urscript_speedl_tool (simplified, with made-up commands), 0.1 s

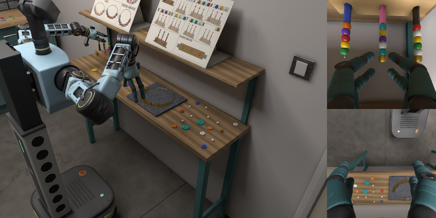R -138 635 1012, -1 100 0, -67 0 74, 112, tips 19 -66 131, 19 66 131, -19 66 131, -19 -66 131. L -419 737 1884, 63 49 60, -69 0 72, 25, tips 18 20 131, 19 -21 131, -19 -21 131, -19 21 131. Base. Camera 1706, 0 58 81, 100 -1 0

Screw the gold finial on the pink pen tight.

right: speedl(in_tool([0.000, 0.000, 0.000, 0.00, 0.00, 0.00]), a=5)
right: rq_move(0)
right: set_thumb([0.000, 0.000, 0.000])
right: set_index([0.000, 0.000, 0.000])
right: set_middle([0.000, 0.000, 0.000])
right: set_ring([0.000, 0.000, 0.000])
left: speedl(in_tool([-0.006, 0.008, 0.011, -1.06, -0.01, -0.61]), a=5)
left: rq_move(198)
left: set_thumb([0.000, 0.000, 0.000])
left: set_index([0.000, 0.000, 0.000])
left: set_middle([0.000, 0.000, 0.000])
left: set_ring([0.000, 0.000, 0.000])
set_base([0.000, 0.000, 0.00])
